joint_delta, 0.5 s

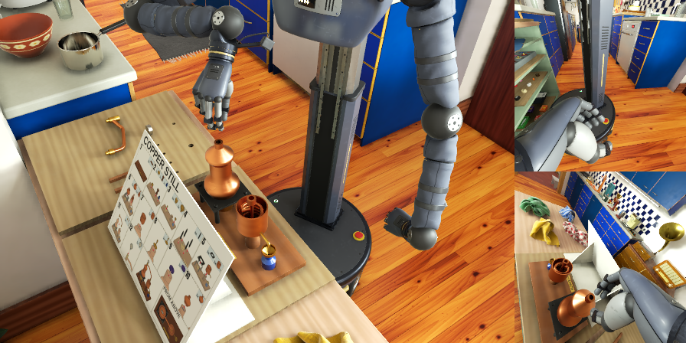R joints 55 41 -71 135 29 -91 71, 435 -89 1099, 5 4 -100, 98 17 5, 24, tips 15 29 124, 23 67 125, 6 68 125, -10 40 65, -21 39 59. L joints 9 26 -38 27 70 -81 -119, 113 366 654, -58 21 -79, 33 94 1, 37, tips 15 -21 124, 21 -72 126, 4 -73 125, -13 -73 121, -28 -75 109. Torso joints 866. Base. Camera 1127 414 1758, -62 -36 -70, -50 86 0

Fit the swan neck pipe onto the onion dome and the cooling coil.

R388738505553446664520506t500496501i500502500m500501501r500500501l500501500 L500500500499500500499501t500500500i500500500m500500500r500500500l500500500
